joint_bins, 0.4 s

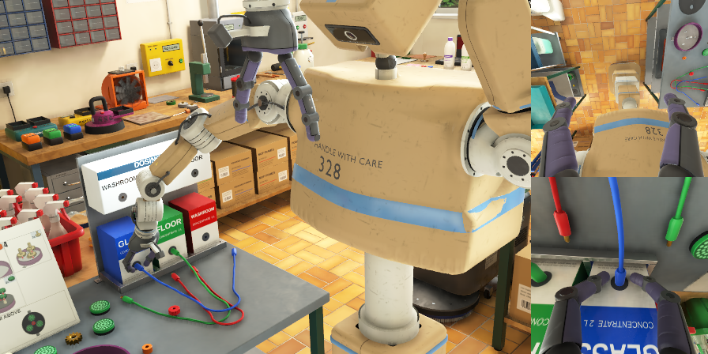R joints 8 72 -47 60 -37 -23 65, 201 -751 867, 2 -45 -89, 100 4 0, 29, tips 0 -23 146, 0 23 146. L joints 166 -10 -147 69 -4 94 -60, 340 65 1463, 0 0 -100, 0 -100 0, 126, tips 0 75 146, 0 -74 147. Torso joints 670. Base. Camera 820 631 1660, -59 -73 -35, -76 65 -7

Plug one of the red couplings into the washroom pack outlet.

123 139 131 146 122 125 140 61 128 128 128 128 128 128 128 128 128 128 128 128 128 255 128 128 128 128 128 128 128 128 128 128
